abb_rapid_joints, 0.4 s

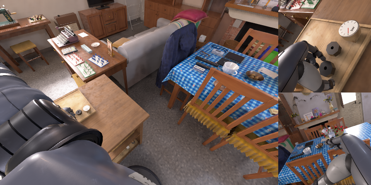R joints -10 46 64 126 82 -75 52, 407 -452 528, 61 63 -48, 78 -59 22, 96, tips 15 -12 123, 21 106 124, 4 106 125, -13 107 122, -28 104 102. L joints 7 93 -98 96 139 41 -2, 143 625 32, 0 0 -100, -68 -74 0, 32, tips 15 -14 124, 15 -79 126, 6 -44 74, -10 -40 66, -21 -39 60. Torso joints 861. Base. Head 35 51. Camera 113 43 747, 52 36 -77, 57 -82 0
T_ROB_R: MoveAbsJ [-10.1,45.9,63.9,125.8,82.3,-74.6,51.6], vmax, fine, tool0;
T_ROB_R: g_MoveTo 96.0;
T_ROB_R: Set_thumb [14.9,-12.0,123.1];
T_ROB_R: Set_index [21.1,105.6,124.2];
T_ROB_R: Set_middle [3.9,106.3,125.3];
T_ROB_R: Set_ring [-12.5,106.7,121.6];
T_ROB_R: Set_little [-28.2,104.3,102.2];
T_ROB_L: MoveAbsJ [6.9,92.6,-98.1,96.0,138.8,40.6,-2.3], vmax, fine, tool0;
T_ROB_L: g_MoveTo 32.2;
T_ROB_L: Set_thumb [15.0,-14.3,124.4];
T_ROB_L: Set_index [14.8,-79.3,125.6];
T_ROB_L: Set_middle [6.2,-43.7,74.4];
T_ROB_L: Set_ring [-9.7,-40.0,66.5];
T_ROB_L: Set_little [-20.8,-39.2,59.7];
Set_torso [861.4];
Set_base [0.0,0.0,0.0];
Set_head [34.6,50.8];

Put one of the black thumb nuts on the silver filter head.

T_ROB_L: MoveAbsJ [6.9,92.7,-98.1,96.1,138.9,40.6,-2.3], vmax, fine, tool0;
T_ROB_L: g_MoveTo 22.8;
T_ROB_L: Set_thumb [15.1,-20.7,124.4];
T_ROB_L: Set_index [14.8,-71.2,125.7];
T_ROB_L: Set_middle [6.2,-43.7,73.7];
T_ROB_L: Set_ring [-9.8,-40.1,66.8];
T_ROB_L: Set_little [-21.3,-39.2,59.8];
